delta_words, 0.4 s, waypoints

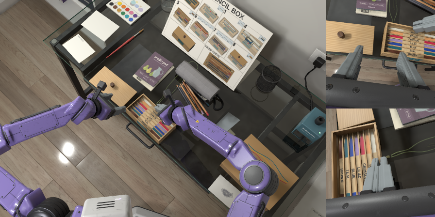R -6 1257 515, -47 74 47, 71 1 70, 3. L -172 1179 503, 46 76 45, 70 -1 -71, 63. Base. Camera 2058, 1 93 38, 100 -1 0

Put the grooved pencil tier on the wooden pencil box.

R down 1 tipaway 0 open 11 L right 0 B500500500
